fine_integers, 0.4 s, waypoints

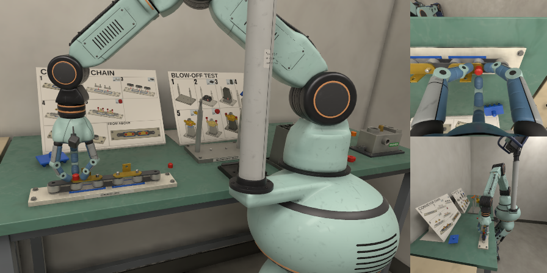R 191 536 56, 0 1 -100, 49 87 0, 24, tips 0 -20 147, 17 10 147, -18 10 146. Base. Camera -544 528 394, 87 -40 -31, -39 -92 7
19136,53620,5579,-7915,-30372,-83,2413,0,-1992,14673,1711,1012,14673,-1754,1041,14639,0,0,0

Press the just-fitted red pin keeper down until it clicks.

19125,53614,5576,-7916,-30370,-86,1400,0,-1493,14672,1312,713,14673,-1361,845,14640,-21,-16,0
